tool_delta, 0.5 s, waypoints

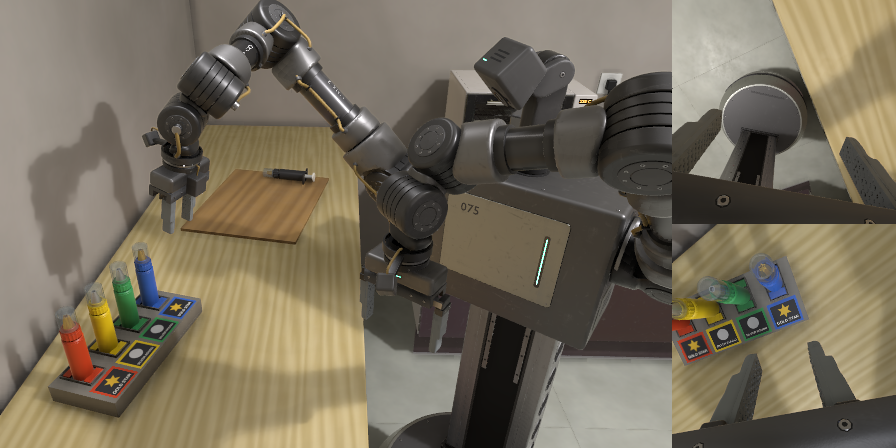R -291 486 867, -20 98 9, 40 0 92, 44. L 104 529 622, 0 100 0, -79 0 62, 110. Base. Camera 742, 1 49 87, 100 -1 0

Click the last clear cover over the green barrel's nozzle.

done
